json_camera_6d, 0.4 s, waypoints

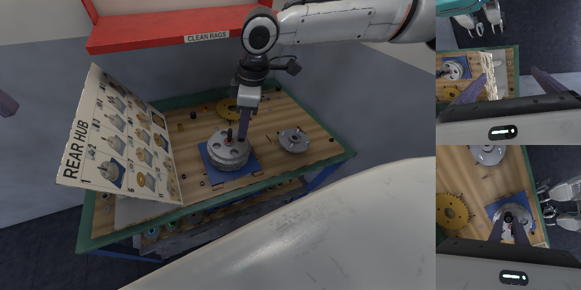R 76 -45 489, 1 62 78, -18 77 -61, 24. L -321 -28 173, 0 62 79, -91 32 -25, 128. Base. Head -24 52. Camera 501, 0 -62 -79
{"right": {"position": [0.076, -0.045, 0.489], "rotation": [0.983, 0.140, -0.121, -0.185, 0.772, -0.608], "gripper": 0.024}, "left": {"position": [-0.321, -0.028, 0.173], "rotation": [0.404, 0.719, -0.565, -0.915, 0.317, -0.250], "gripper": 0.128}, "base": [0.000, 0.000, 0.000], "head": [-0.415, 0.904]}

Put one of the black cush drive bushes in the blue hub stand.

{"right": {"position": [0.076, -0.040, 0.495], "rotation": [0.983, 0.146, -0.114, -0.185, 0.771, -0.609], "gripper": 0.000}, "left": {"position": [-0.321, -0.028, 0.173], "rotation": [0.404, 0.719, -0.566, -0.915, 0.318, -0.250], "gripper": 0.128}, "base": [0.000, 0.000, 0.000], "head": [-0.413, 0.904]}
